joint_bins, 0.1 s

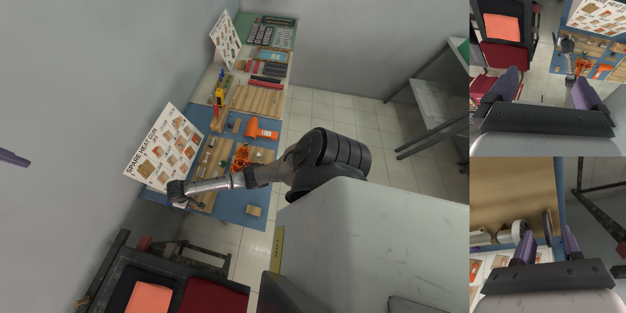R joints 13 13 -28 91 17 -96 28, 443 -158 925, 0 0 -100, 0 100 0, 44. L joints 121 10 -95 77 120 -97 68, 505 -21 1521, 0 0 -100, 0 -100 0, 94. Torso joints 587. Base. Head -75 63. Camera 176 -61 1716, 12 -44 -89, -97 -26 0

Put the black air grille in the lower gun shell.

128 128 128 127 128 129 128 38 128 128 128 128 128 128 128 255 128 128 128 128 128 128
